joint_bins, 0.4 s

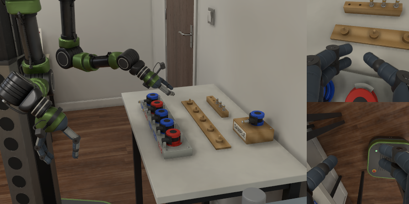R joints 74 -19 131 48 -98 114, 248 -451 973, 14 1 -99, -99 -9 -14, 62, tips 0 -40 146, 12 39 147, -12 39 146. L joints -25 -13 115 -11 -50 124, 516 138 956, 62 47 -63, 46 -87 -19, 16, tips 0 17 145, 12 -16 147, -12 -17 147. Torso joints 712. Base. Camera 649 -1299 1510, -13 91 -39, 99 13 -3

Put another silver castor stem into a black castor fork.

128 128 128 128 128 128 126 128 128 128 128 128 128 128 128 128 188 195 78 200 93 168 33 128 128 128 128 128 128 128 128 128 128 128 128 128
